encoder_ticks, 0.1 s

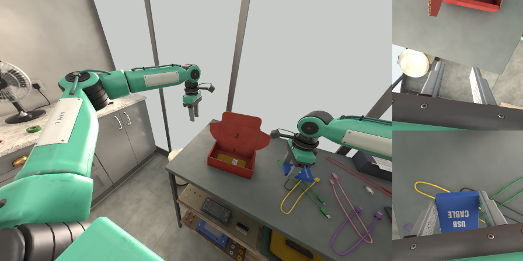R joints 106 33 -106 97 102 -82 -38, 603 -142 128, 0 -1 -100, 99 16 0, 61. L joints 115 44 -109 82 111 -88 -54, 666 305 226, 1 -8 -100, -100 -3 0, 40. Torso joints 559. Base. Camera 136 39 548, 74 36 -57, 44 -90 0
3251,2425,846,3150,3209,1113,1613,61,3359,2551,804,2975,3314,1042,1435,40,559,0,0,2048

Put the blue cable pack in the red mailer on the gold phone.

3244,2323,857,3082,3224,1120,1668,58,3360,2551,805,2975,3315,1041,1435,40,557,0,0,2048
